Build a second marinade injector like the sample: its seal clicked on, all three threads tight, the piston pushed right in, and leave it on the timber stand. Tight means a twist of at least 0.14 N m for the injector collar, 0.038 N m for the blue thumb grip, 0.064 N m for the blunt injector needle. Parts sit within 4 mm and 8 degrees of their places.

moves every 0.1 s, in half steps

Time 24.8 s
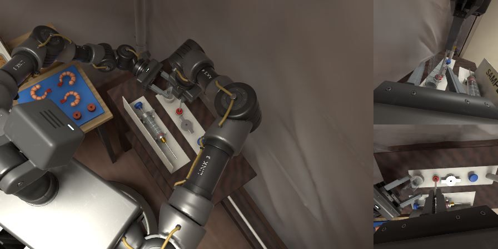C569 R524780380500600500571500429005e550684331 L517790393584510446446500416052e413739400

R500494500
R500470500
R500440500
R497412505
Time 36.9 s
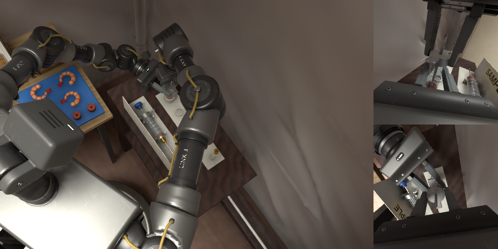C569 R514782394500600500591500541041e531693339 L517790393583510446446500416032e413739400

R500504500500614500500e501512498
R500504500500614500500e500504500
R500504500500614500500e500500500
R500504500500614500500e500500500
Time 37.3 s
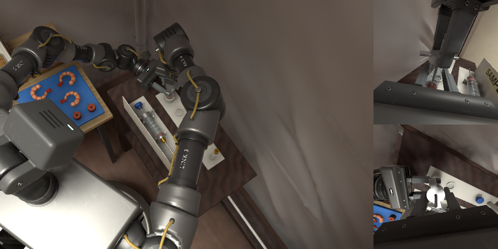C569 R515782394500600500592500462041e531694339 L517790393583510446446500416032e413739400

R500504500500614500500e501504503
R500504500500614500500e501504503
R500504500500614500500e501506498
R500504500500616500500e500506500
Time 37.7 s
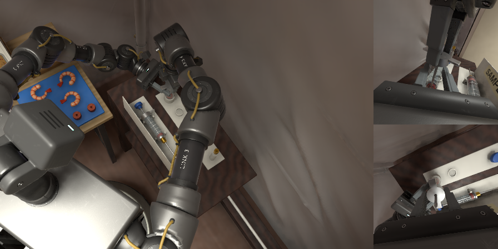C569 R515782394500600500535500406041e531694339 L517790393583510446446500416032e413739400

R500504500500614500500e499502502
R500504500500614500500e499500502
R500504500500614500500e500504500
R500504500500614500500e500502500
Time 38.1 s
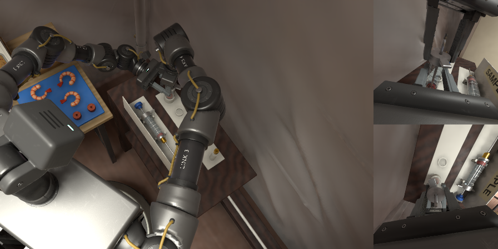C569 R515782394500600500456500410041e531694339 L517790393584510446446500416032e413739400

R500504500500616500500e499504502
R500504500500614500500e498500499
R500504500500616500500e499504502
R500504500500614500500e500504500
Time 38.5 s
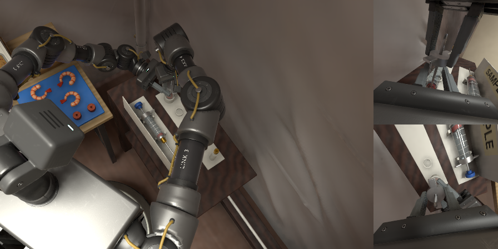C569 R515782394500600500404500471041e531694339 L517790393584510446446500416032e413739400

R500504500500614500500e500504500
R500504500502610501500
R500504500502594501500e505510499
R500506500499570502514
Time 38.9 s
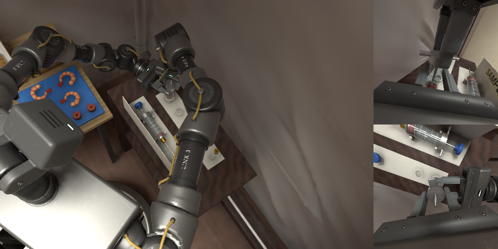C569 R515782394500600500409500541041e532695339 L517790393583510446446500416032e413739400

R500506500499540502510
Re502500501
hold
R501498498
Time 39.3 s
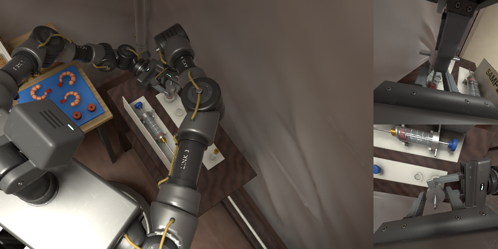C569 R514783394500600500414500551051e531695339 L517790393583510446446500416032e413739400

hold
R501498498500496500500
R500488500500476500500
R500478500500450500500
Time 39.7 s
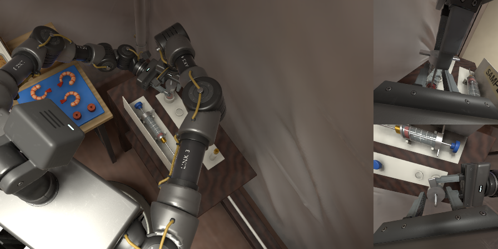C569 R515781394500600500409500541051e532694339 L517790393583510446446500416032e413739400

R500476500500422500500
R500480500500400500500
R498488499500392500500
R500494500500390500500e493468500
